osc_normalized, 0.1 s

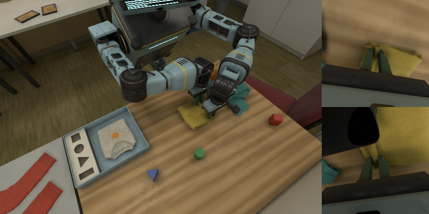R 475 26 770, 16 -7 -98, -1 -100 7, 16. L 569 24 770, -1 -6 -100, 1 -100 6, 15. Base. Camera 813 -358 1456, -51 24 -83, 52 85 -6

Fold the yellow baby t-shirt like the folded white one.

[0.000, -0.007, 0.000, 0.000, 0.000, 0.000, 0.82, -0.001, -0.006, 0.000, 0.000, 0.000, 0.000, 0.82, 0.000, 0.000, 0.000]
